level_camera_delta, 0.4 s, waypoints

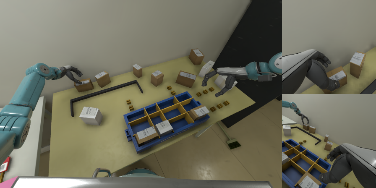R 318 393 338, -33 93 -18, -49 0 87, 56, tips 15 12 124, 21 82 126, 4 82 125. L -386 505 523, 45 88 15, 29 1 -96, 60, tips 15 -9 125, 21 -85 125, 4 -83 125. Base. Head 1 52. Camera 611, 0 79 62, 100 0 0

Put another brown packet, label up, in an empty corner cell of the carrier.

R499501502500500500501t500499501i500500500m500500500 L499500501499500500503t500500500i500500500m499493500 E499500
